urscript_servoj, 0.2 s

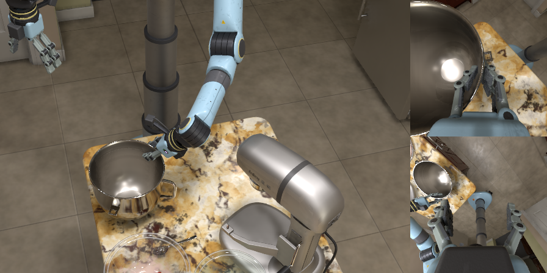R joints 90 -22 13 0 -103 22, 632 5 454, 0 0 -100, 0 -100 0, 104. L joints 29 19 57 56 -93 84, 525 272 130, 4 -64 -77, -100 -7 0, 3. Torso joints 725. Camera 1474 898 1506, -60 -28 -75, -48 88 5
servoj([1.5671, -0.3829, 0.2284, -0.0015, -1.7959, 0.3833]) # right
rq_move(0) # right
servoj([0.5140, 0.3336, 0.9997, 0.9780, -1.6197, 1.4652]) # left
rq_move(247) # left
set_torso([0.725])

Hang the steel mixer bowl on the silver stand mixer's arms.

servoj([1.5467, -0.3834, 0.2686, -0.0092, -1.8170, 0.3818]) # right
servoj([0.4964, 0.3376, 1.0412, 0.9876, -1.6165, 1.4753]) # left
rq_move(255) # left
